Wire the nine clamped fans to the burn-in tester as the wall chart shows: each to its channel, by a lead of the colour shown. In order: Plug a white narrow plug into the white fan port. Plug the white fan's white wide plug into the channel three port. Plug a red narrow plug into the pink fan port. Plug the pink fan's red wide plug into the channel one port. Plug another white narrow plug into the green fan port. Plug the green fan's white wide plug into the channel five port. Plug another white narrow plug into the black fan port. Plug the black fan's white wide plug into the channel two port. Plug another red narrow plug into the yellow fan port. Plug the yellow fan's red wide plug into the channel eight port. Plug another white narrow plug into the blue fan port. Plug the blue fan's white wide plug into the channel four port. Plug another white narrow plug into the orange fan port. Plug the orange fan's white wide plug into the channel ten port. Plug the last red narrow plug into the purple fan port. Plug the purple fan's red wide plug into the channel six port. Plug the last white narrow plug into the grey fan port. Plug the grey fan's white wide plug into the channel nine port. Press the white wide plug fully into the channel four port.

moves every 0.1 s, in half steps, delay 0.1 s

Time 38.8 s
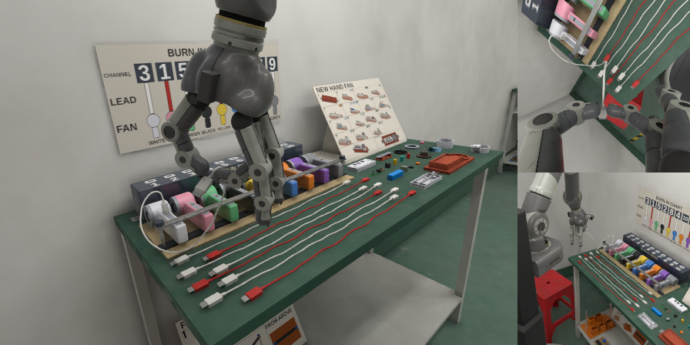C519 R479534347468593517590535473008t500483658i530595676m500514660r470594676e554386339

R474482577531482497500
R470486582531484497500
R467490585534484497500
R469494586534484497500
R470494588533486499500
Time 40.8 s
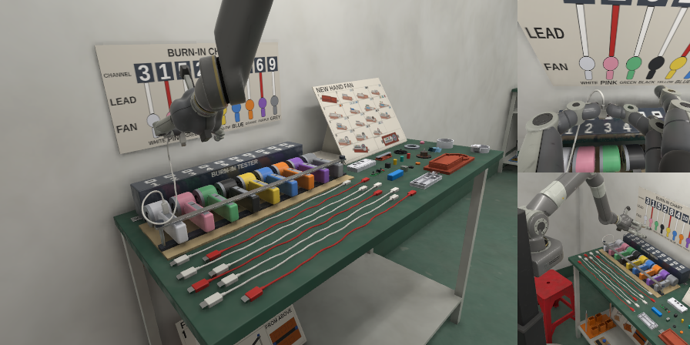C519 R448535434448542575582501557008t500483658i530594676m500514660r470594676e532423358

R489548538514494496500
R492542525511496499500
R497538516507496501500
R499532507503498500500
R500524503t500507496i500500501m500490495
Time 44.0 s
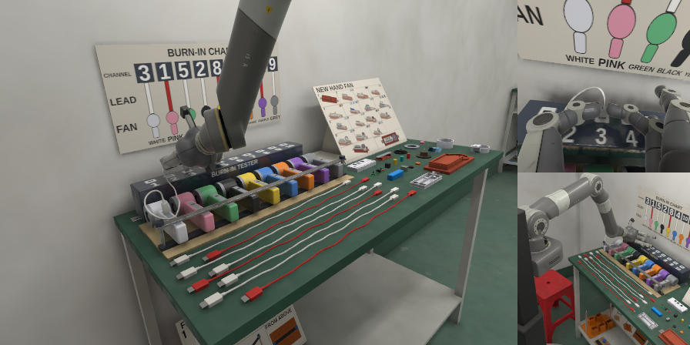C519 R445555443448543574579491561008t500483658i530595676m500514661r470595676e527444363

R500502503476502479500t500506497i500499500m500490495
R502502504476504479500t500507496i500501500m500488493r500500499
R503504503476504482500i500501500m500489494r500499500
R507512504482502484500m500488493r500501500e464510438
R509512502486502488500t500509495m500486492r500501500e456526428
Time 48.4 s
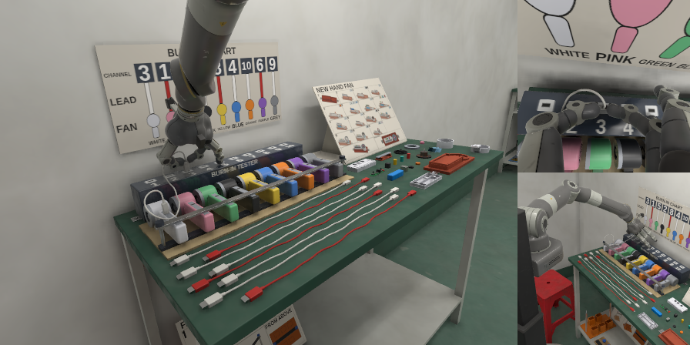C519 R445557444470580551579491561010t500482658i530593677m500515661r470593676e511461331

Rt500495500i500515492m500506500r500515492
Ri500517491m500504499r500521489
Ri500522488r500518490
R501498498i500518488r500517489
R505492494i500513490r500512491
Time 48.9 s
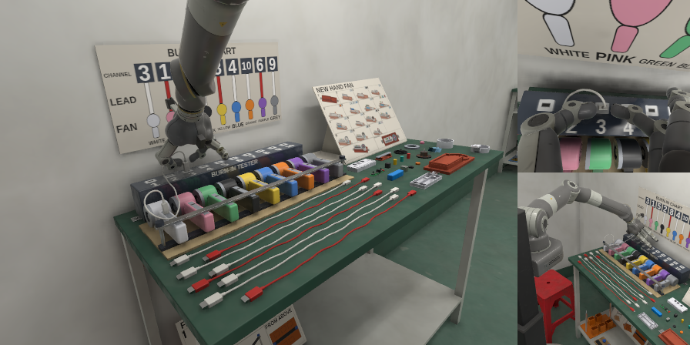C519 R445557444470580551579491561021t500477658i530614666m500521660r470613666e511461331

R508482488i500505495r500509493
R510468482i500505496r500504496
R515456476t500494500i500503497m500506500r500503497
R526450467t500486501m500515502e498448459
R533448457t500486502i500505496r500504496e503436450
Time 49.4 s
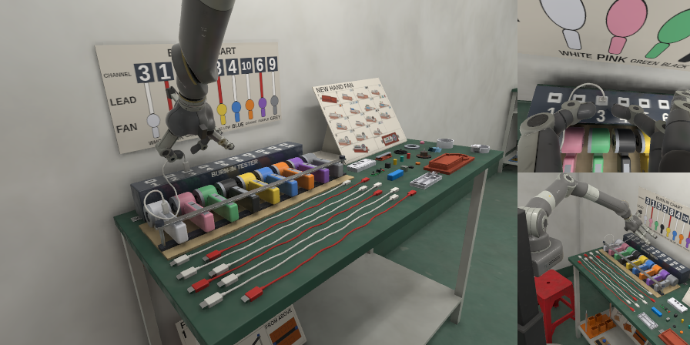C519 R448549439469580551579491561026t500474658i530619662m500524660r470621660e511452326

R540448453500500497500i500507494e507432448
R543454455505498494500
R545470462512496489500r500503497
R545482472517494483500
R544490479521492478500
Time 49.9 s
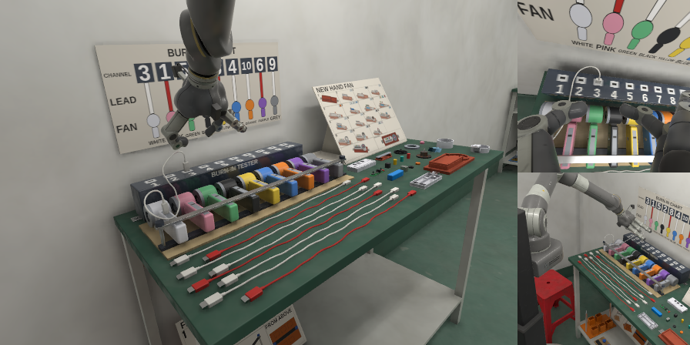C519 R460538427472578555576483562051t500462660i530625657m500536662r470621660e513435312

R544496485525490477500r500503497
R543500486528490476500
R543500486528490476500
R543498486526490475500r500503497
R546498486526488475500
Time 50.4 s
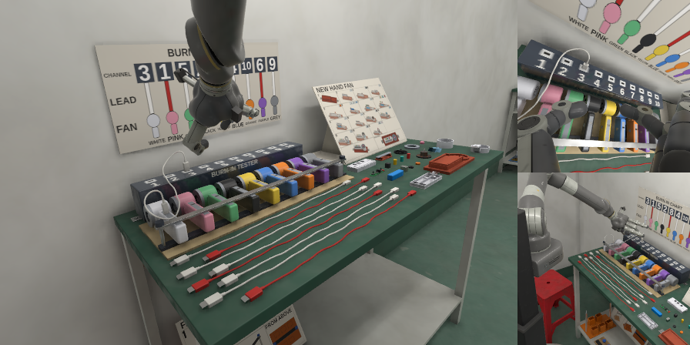C519 R472536423482568571563453562051t500462661i530625657m500536662r470620661e513437297

R544500485528488476500r500503497
R547502488527490478500r500503497
R549502489525490477500r500506494
R553504490522488477500
R559506492518488476500
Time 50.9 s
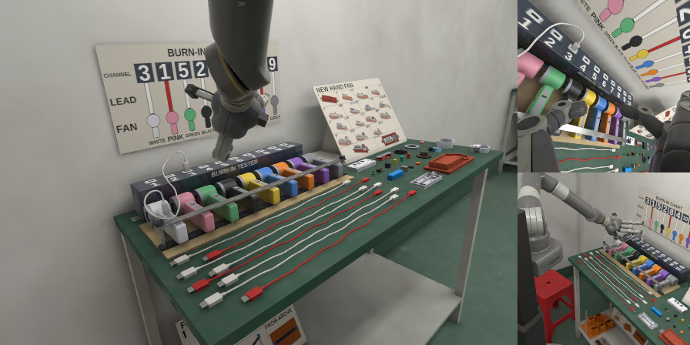C519 R484536420486552584542426553051t500462660i530625657m500536662r470618663e514440286

R563508493512488473500
R568512494506486474500
R576516496501486474500
R582518502495486472500
R585520501490486471500
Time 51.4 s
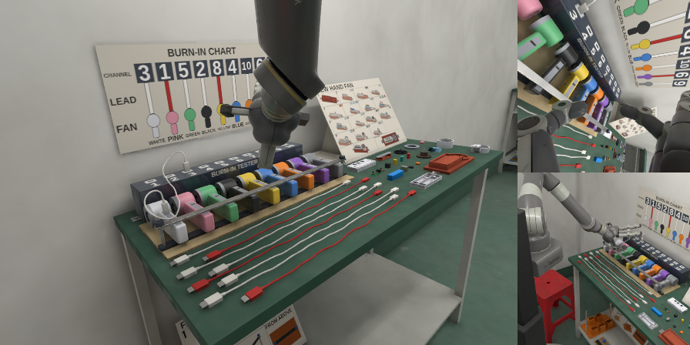C519 R504539418487550586515415551051t500462660i530625657m500536662r470619662e515433291

R591522501488486471500
R594522504486486470500
R595524505485486469500
R594524504483486470500
R591522504485486471500
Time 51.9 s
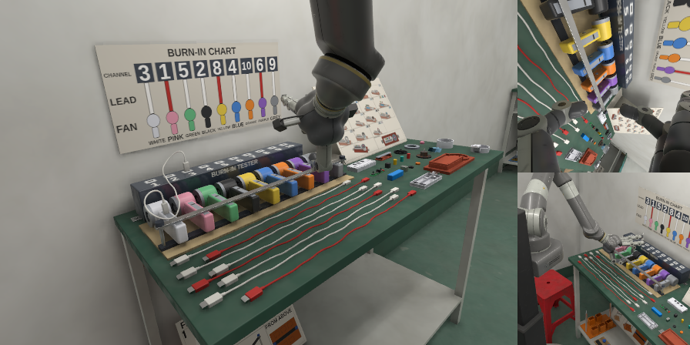C519 R529545419492562578482422560051t500462660i530625657m500536662r470619662e518422309

R594524504485486469500t500507497m500493498
R594522504485486469500t500512497m500488498
R593522505485486471500
R593524505485486471500m500489499
R588528504482488472500t500507500m500495500
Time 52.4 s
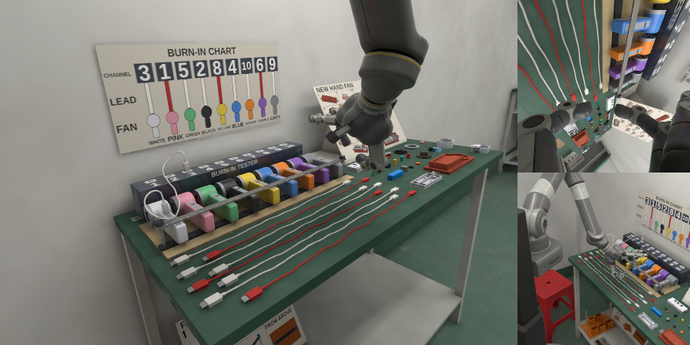C519 R555552420501573568453440565031t500471658i530625657m500526660r470619662e521419327

R581530503482490475500t500504500m500495500
R574532505481492479500t500502500m500497500
R570538507479494482500t500502500
R563542509476496485500t500503500
R555544510472496490500t500500499m500498500
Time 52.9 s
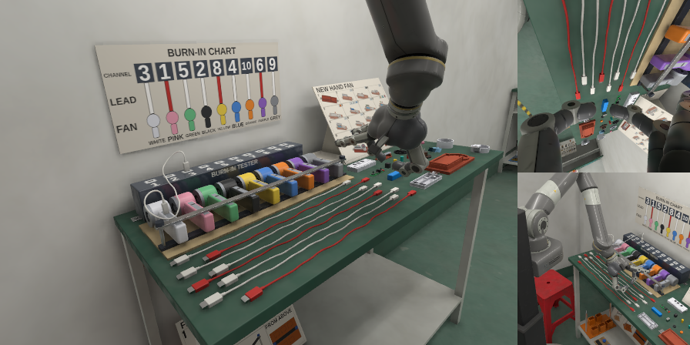C519 R577562421512583554436465568020t500476658i530625657m500519660r470619662e526422346

R550546509472498492500t500502498i500498502m500494497r500504497
R548546509474500494500t500500499i500499500m500499500r500506495
R540542508475502495500t500503499i500498501m500496498r500504497
R526530506483502496500t500502501i500502498m500503501r500503497
R515516504490500499500i500503497
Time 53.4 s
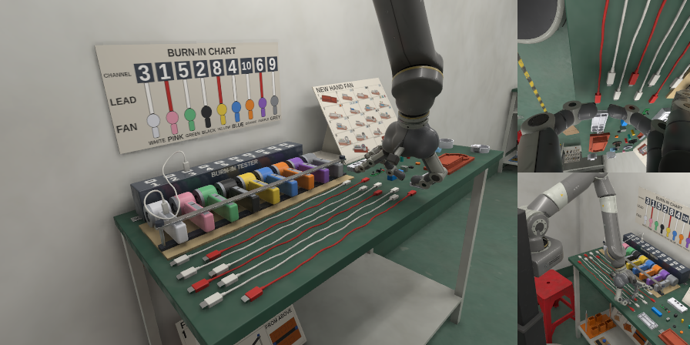C519 R590575423518592534433486573014t500478657i530620661m500515659r470623658e542422370

R506506500i500503497
Ri500505496
Rm500501501
Ri500505496
R500502500i500504496
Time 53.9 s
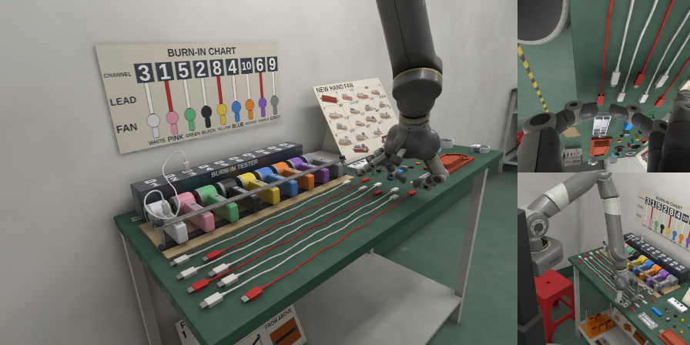C519 R591576423518593531433488574016t500479658i530622659m500519660r470625657e546422374

R500506500i500502498
R500512500
R500522500
R500528500
R500526500
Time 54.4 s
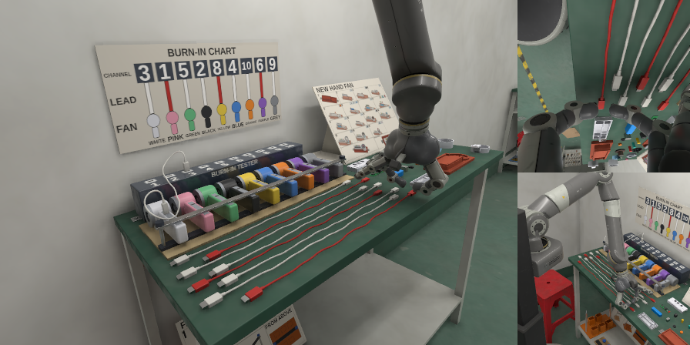C519 R591580423518593531433489574016t500479658i530625657m500519660r470625657e546425375

R500520500
R500514500
R500510500
R497508500500500500500
Rt500499501
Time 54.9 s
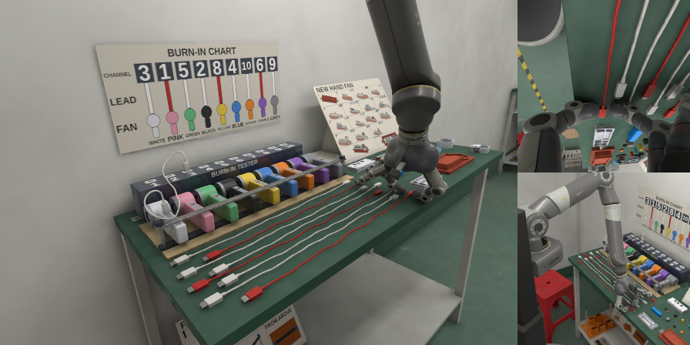C519 R591584423518593531433489574015t500480657i530625657m500519660r470625657e544430377

Rt500501502m500497500
Rt500503502m500495500
Rm500495500
Rt500503501m500495500
R497506503t500503501m500495500
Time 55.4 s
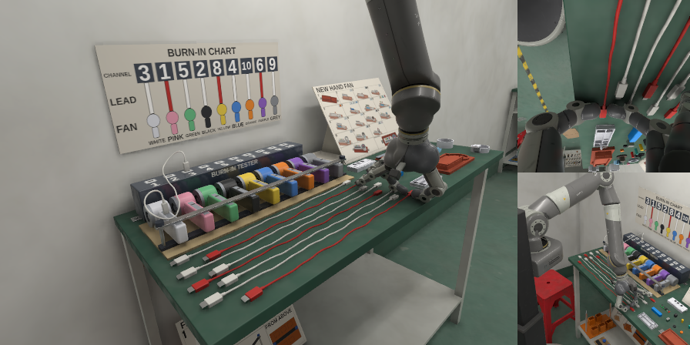C519 R591584423518594530433489574008t500483657i530625657m500514660r470625657e544430377

Rm500495500
Rt500498501m500498499
Rt500499500i500496503m500496497r500496503
Rt500501499i500493506m500494496r500493506
R499504502i500493506m500495497r500493506
R499500502t500503500i500492506r500492506
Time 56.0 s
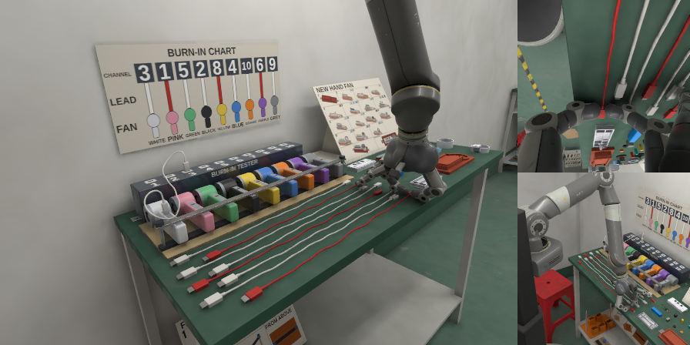C519 R591584423518594530433489574005t500483656i530622659m500512660r470620661e544430377

R499494502i500492506r500492506
R500488500i500492506m500495498r500492506
R501482498t500504499i500492506r500492505
R500476500t500503499i500492505m500497499r500492505
R500478500t500502499i500492505m500498499
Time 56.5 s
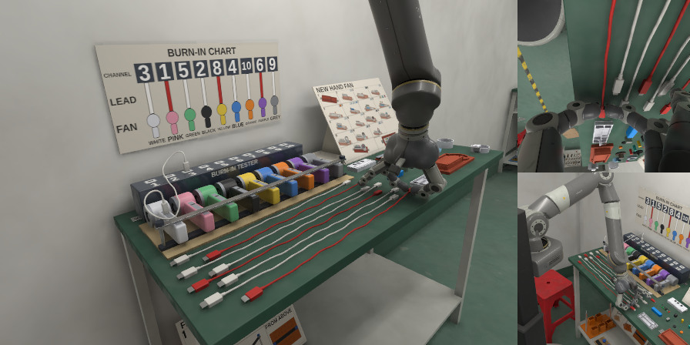C519 R591581423518593531433489574005t500483658i530612667m500511660r470608669e545428376

R500484500r500498501
Ri500499501r500502499
R500498500i500502499r500504498
hold
Ri500502499r500503498
Ri500502499m500497499
R493492499500502500500t500504498i500498501m500495498r500499500
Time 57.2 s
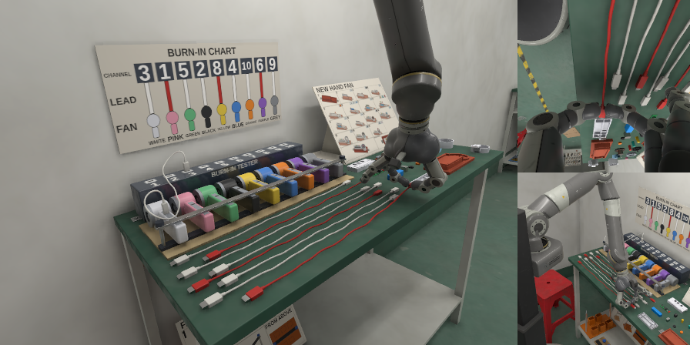C519 R591578423518593531433489574005t500483658i530609669m500512660r470609669e546424375

R481482497500504503500t500504497i500494503m500494497r500495503
R464468490501506511500t500505497i500493504r500492505
R448452484500510516500i500492505m500493497r500492505
R438442484501512517500i500492504r500493504
R433440483500512518500t500506497m500491496
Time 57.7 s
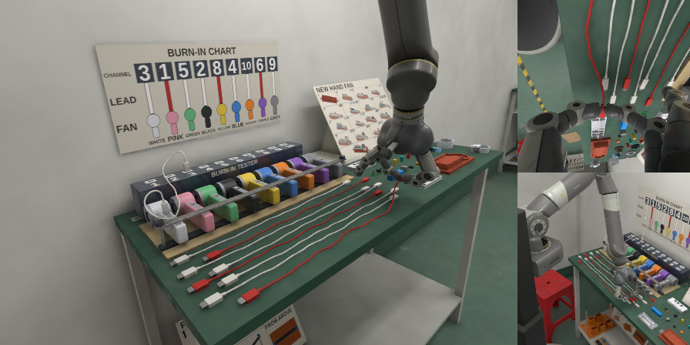C519 R583571421513594530438484577005t500483658i530603672m500512661r470603673e550414372

R430440483500512518500t500507496m500490494
R432440484502514520500t500508496i500498501m500488494r500498501
R429444482500514521500t500509495i500498501m500487493
R426450482499514523500m500485491r500498501
R426456485501516524500t500509494
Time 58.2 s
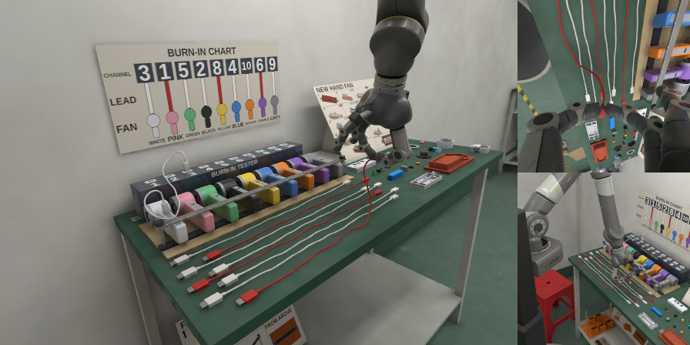C519 R563554416500595531452472583004t500484658i530596676m500512661r470598675e560395362

R428464483501516524500
R423470482501516524500r500499500
R420474483501516527500e504486480
R420480483502518528500e497492485
R420486483501520530500r500498500e492498491
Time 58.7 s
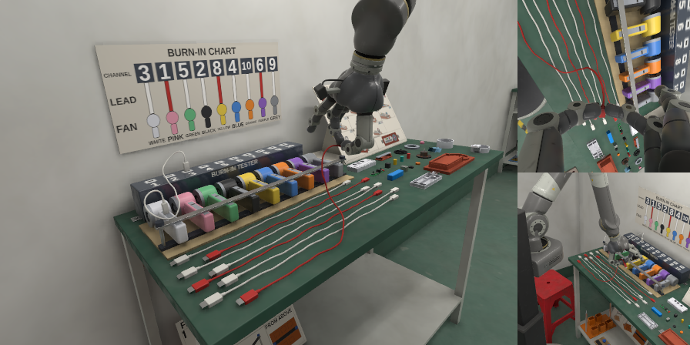C519 R542544411483593534474463589004t500484658i530595676m500512661r470596676e564388355

R419490481501518530500e485504493
R418492483503518531500e480508493
R418492483503520531500e477512493
R418492483503520531500
R417494480503520531500
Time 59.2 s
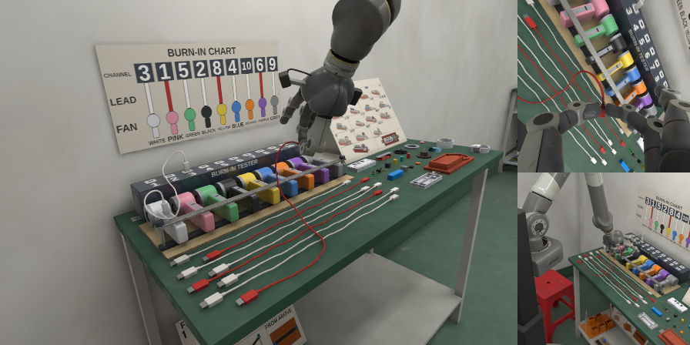C519 R519541407465585540503458591004t500484658i530595676m500512661r470594676e560389352

R417494480503520531500
R416494481504518529500
R419498484504520529500
R422502487503520531500
R426506492503520531500
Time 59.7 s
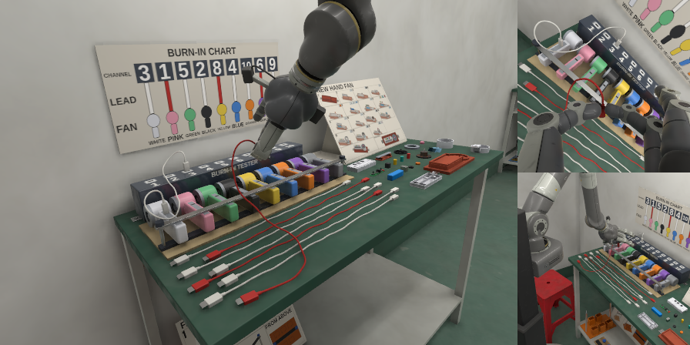C519 R495539402451571550532461586004t500484658i530595676m500512661r470594676e549395350

R429512495503520531500
R432518497504520529500
R435526500504520529500
R438530502503520531500
R440534506503518531500
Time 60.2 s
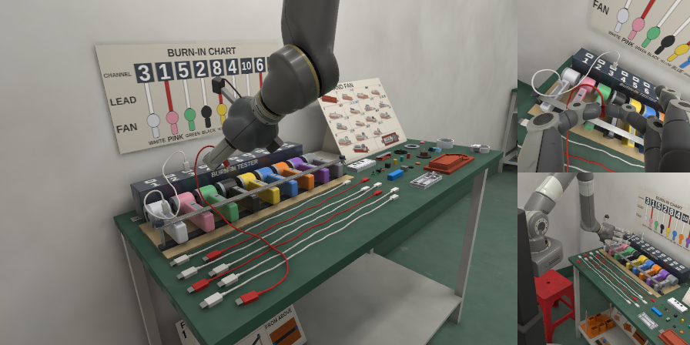C519 R475543401444555562558473576004t500484658i530595676m500512661r470594676e536409351

R441536508503518531500
R445538509504518529500
R452536507505516525500
R465534504503512518500
R476530503501508511500t500509495m500484490
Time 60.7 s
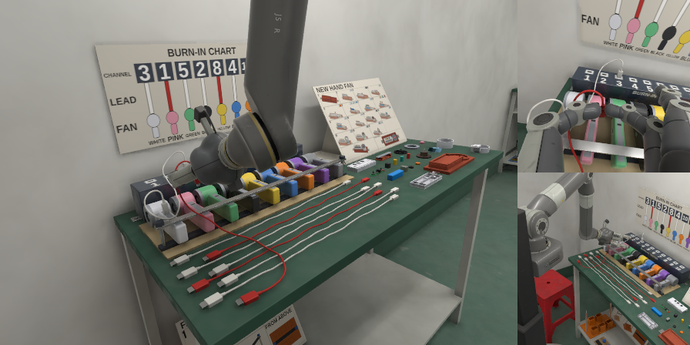C519 R460552403444538573576490564004t500484658i530595676m500512661r470594676e525431352

R489528504499504507500t500509496m500485491
R497524500500502503500t500506497i500499501m500489494r500500501
R500518500t500505498m500491495
R500510500i500499500
R500506500
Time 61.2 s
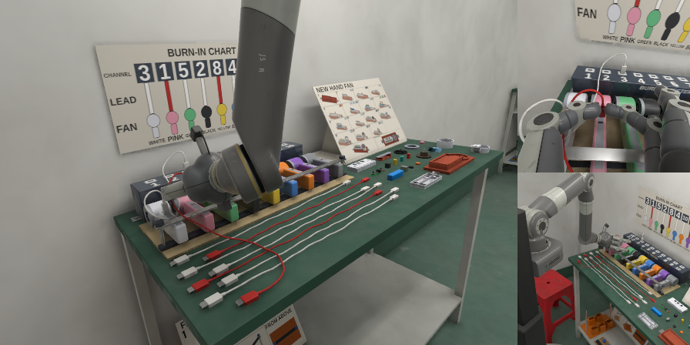C519 R456559404445534576580494560004t500484658i530594677m500511661r470595676e522441352

hold
hold
R501502498
R501504498
R500506497
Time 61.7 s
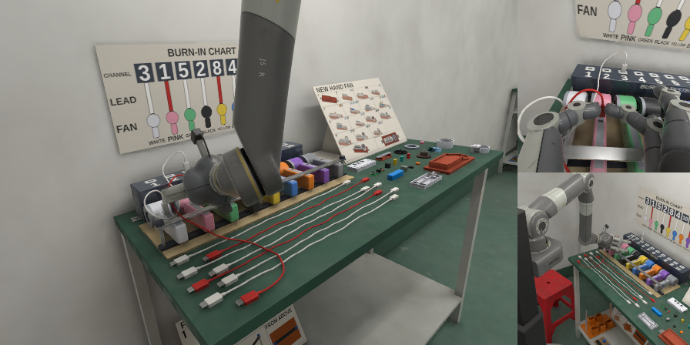C519 R457561404445535576579494560004t500483659i530594676m500511661r470594677e521441352

R498508496
R500510497
R500510497
hold
R501506498
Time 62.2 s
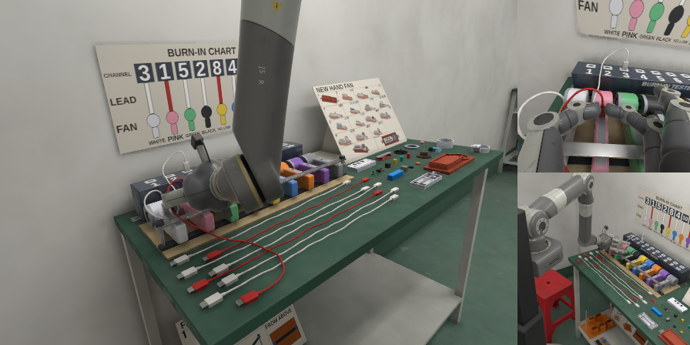C519 R456563403445534576579494560004t500483659i530594676m500511661r470594677e521444352

Ri500501500r500500499
Rt500506497m500490495
Rt500507496m500489494r500501499
Rt500508496m500487493
Rt500510494m500484491
R502502501497500497500t500512493m500482489
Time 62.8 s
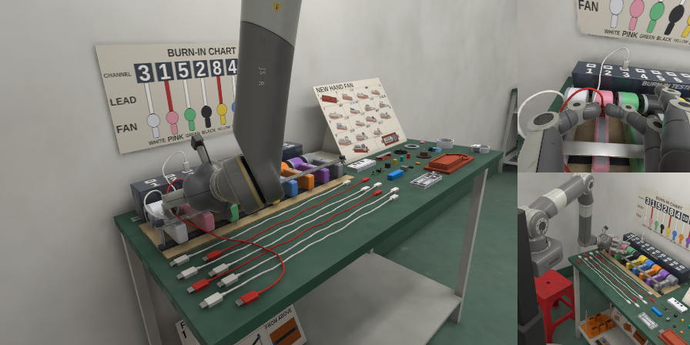C519 R456563403445534576579494561004t500483659i530595676m500511661r470594676e521444352

R502502501494500495500
R500502503486500491500m500481488
R500502503482502487500t500511493m500483489
R502502504479502485500t500510494i500499500m500484491r500499501
R502502504476502482500t500509495m500486492
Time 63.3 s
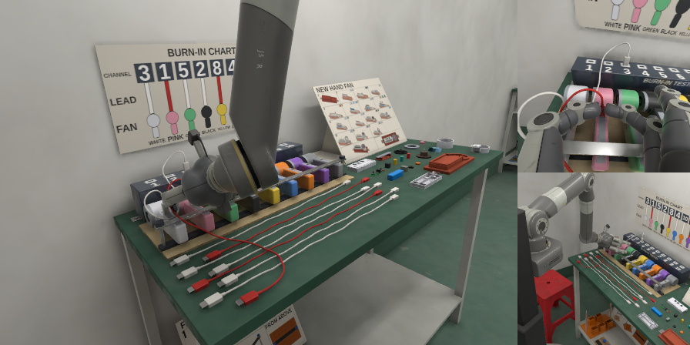C519 R456563403447544573579494561004t500483659i530595676m500511661r470595676e523439353

R502502504477502481500t500510494m500484491
R500504503479502482500m500486492
R500508503483500489500m500484491
R502512504488500492500t500511493i500501500m500483489
R503516503t500512493m500481488r500501499
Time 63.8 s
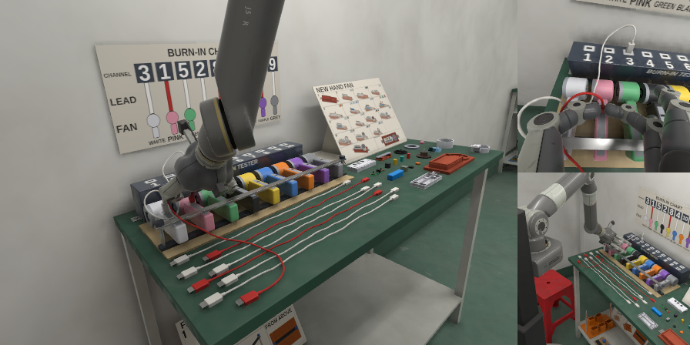C519 R456564404456564563579494561004t500483659i530594676m500511661r470594677e527429354

R502520501
R503520500
R502516501
hold
hold
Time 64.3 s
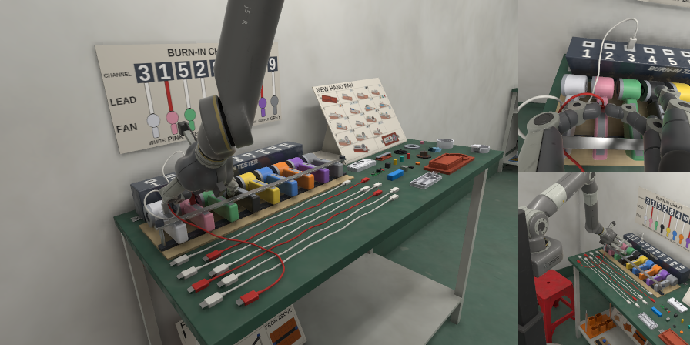C519 R456565404457566561579495561004t500484658i530595676m500512661r470595676e527429355

R502514501
R502510501
R500504500
R500500500
R500496500
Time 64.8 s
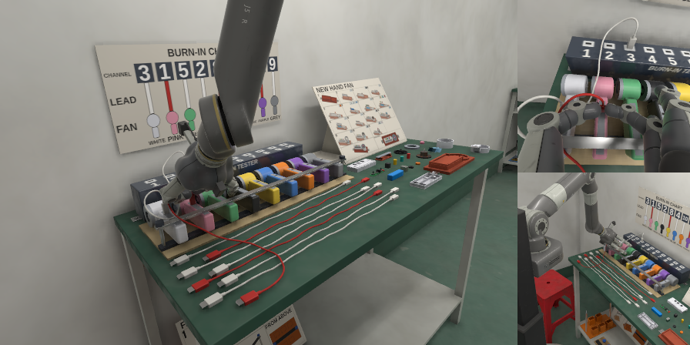C519 R457565404458567561579495561004t500484659i530595676m500511661r470595676e527429355

R500494500
Rt500511494m500483490r500499501
Rt500512493m500481489
Rm500481488
Rt500513492m500480487
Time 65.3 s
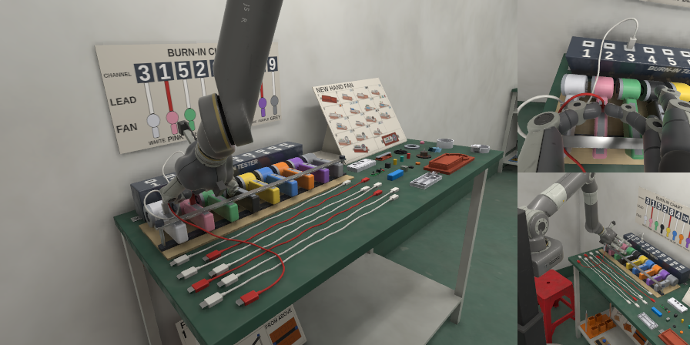C519 R457565404458567561579495561004t500484659i530595676m500511662r470594677e527429354

Rr500501499
R500500500t500509494i500508496m500487491r500509496
R501500498t500501498i500519489m500498496r500519489
R501502498t500495499i500522486m500507498r500520489
Ri500519487m500508499r500516489
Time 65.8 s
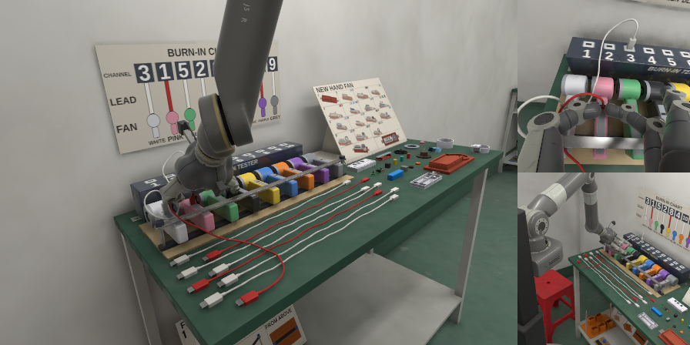C519 R457564404458567561579494561004t500484659i530606670m500511661r470606671e527429354

Rt500495499i500513491m500509500r500515488
Ri500508494m500504501r500506495
Rt500499500i500505496m500501500r500510491
R501498498i500502498r500508493
R505494494r500505496
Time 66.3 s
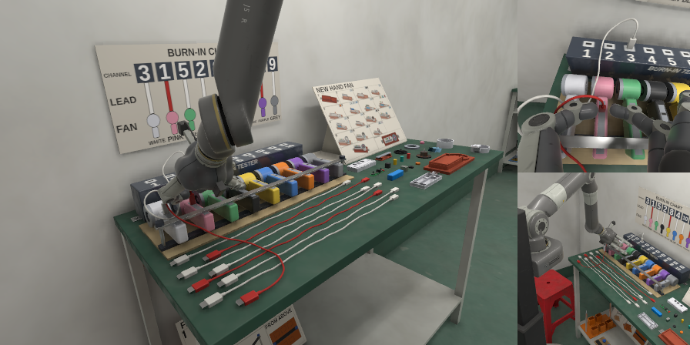C519 R457565404458567561579494561017t500479657i530624658m500519660r470621660e527429354

R509486486r500503497
R514474480r500501499
R519466471497502500500t500493500m500506500
R529464459492502501500t500485500m500515500
R538464449485504503500t500484502m500516502
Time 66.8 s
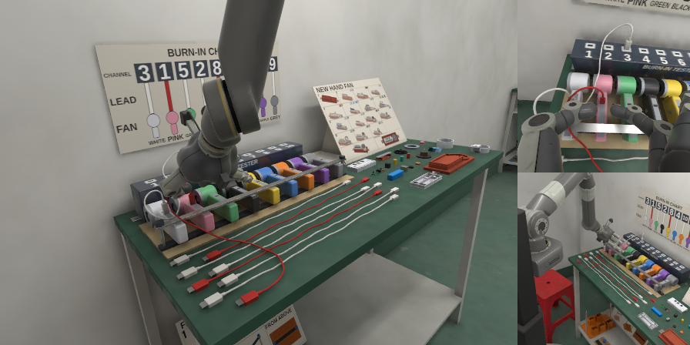C519 R460558398458568560580496560022t500476658i530625657m500522660r470625657e529422352

R546468439475506505500
R550472432471508507500t500494502
R550474432468510507500m500502501
R546478437469510505500
R541484443469514505500
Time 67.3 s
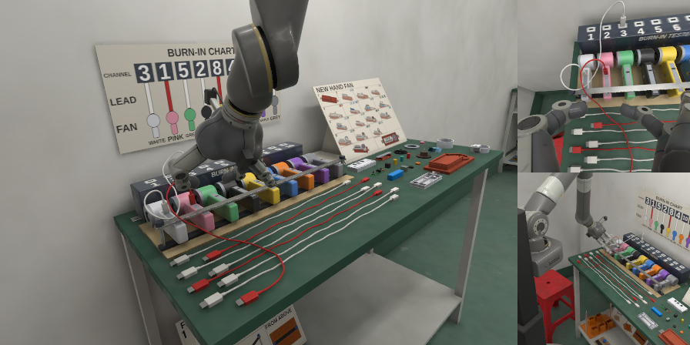C519 R473550380457578546583515553050t500462660i530625657m500536662r470625657e540406352

R534492450469516505500
R526496459470518501500
R520500467470520501500
R516506472472522502500
R514508478473524501500
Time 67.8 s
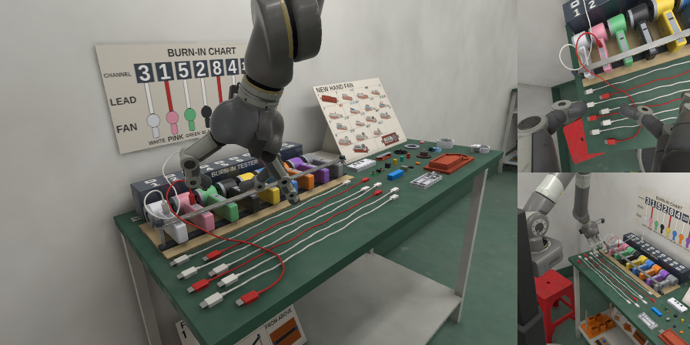C519 R481549368461587530590530531051t500462660i530625657m500536663r470625657e548399354

R512510479474524499500
R511510478474522499500
R512510479473524501500e511502517
R513510482473524501500e513504519
R514510480473524501500e508504515
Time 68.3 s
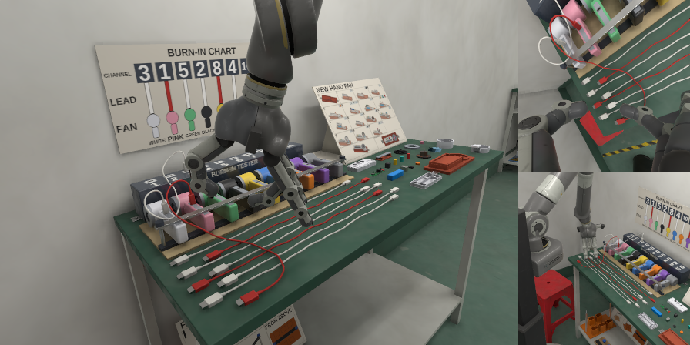C519 R485551361466593516594535501051t500462660i530625657m500536663r470625657e551398357

R511510478474524499500t500507498m500493498e507504514
R511510478474524499500t500513498m500488498e508506515
R514510480473524501500m500489498e510506519
R514510480473522501500t500507499e512508523
R514512480476522501500t500506499m500494499e514512527
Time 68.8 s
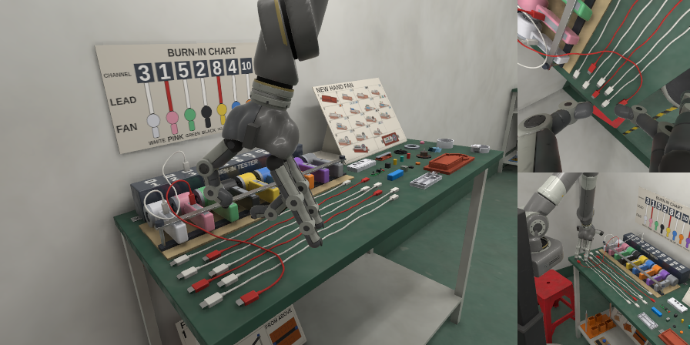C519 R488554355467595501590531471030t500472659i530625657m500526661r470625657e553400361

R514514480476524501500t500502499i500499501m500497498r500499501
R514518478474524499500t500499500i500501500m500498500r500499500
R514528480477522496500m500499500
R511538481480520493500t500502498i500496503m500493497r500497503
R510548479479520490500t500500499i500499501m500499500r500501499
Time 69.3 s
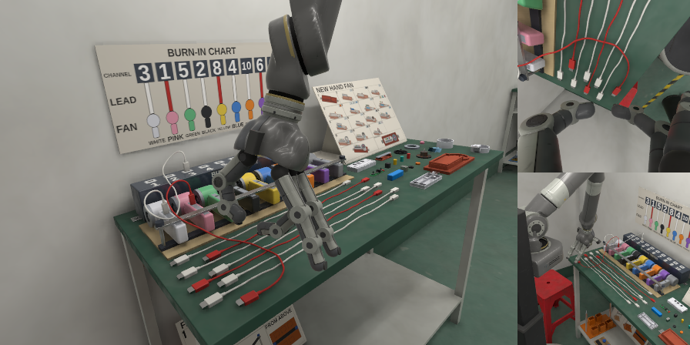C519 R492560349468594487581520445025t500474658i530625657m500522660r470623658e556405369

R508554481482520487500t500505498i500499501m500494498r500498502
R509558484485518487500t500501501i500504496m500502502r500501499
R509552486488514490500t500502500m500498500r500503497
R508538491491510492500t500501501i500503497m500503502
R504520495494506495500i500503497m500502501r500505496
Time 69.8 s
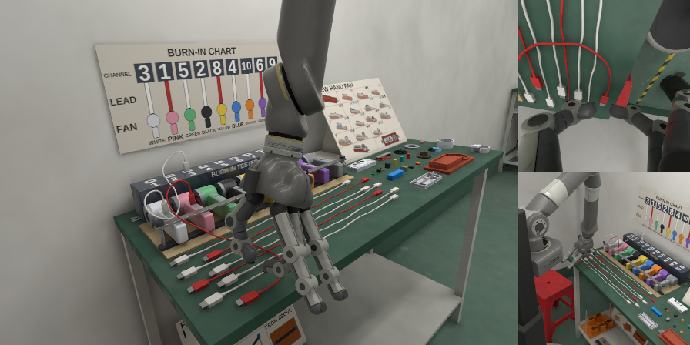C519 R495575344474594477572502430018t500477657i530621661m500518659r470621660e541414362

Ri500503497r500503497
R500502500i500503497r500504496
Ri500503497r500501499
Ri500503497r500501499
hold
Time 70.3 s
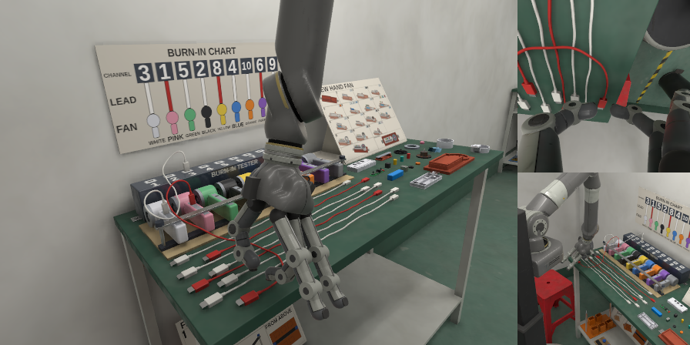C519 R495576344475594476570500429019t500477658i530619662m500520660r470625657e538416361

R500504497501502498500i500503497
R498512496500506500500i500503497
R495518493502508501500i500503497
R494520495502508501500
R496520492498508499500i500505496e503524524
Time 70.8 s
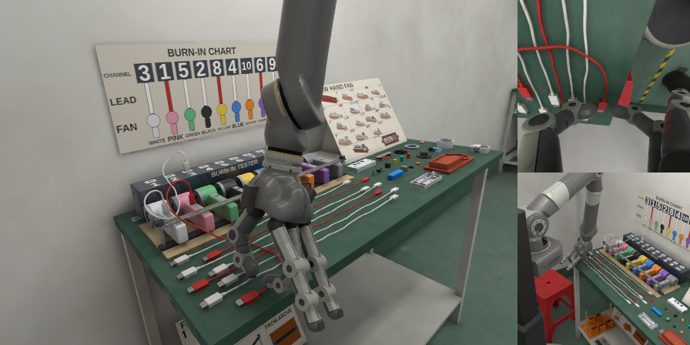C519 R494579343475594478567500426019t500477658i530616664m500520660r470625657e540419366

R498520490498506499500e474512481
R494518495502504501500i500505496e467504464
R497514500i500505496e475506471
R500508503i500504496e486506486
R500506503e491502492
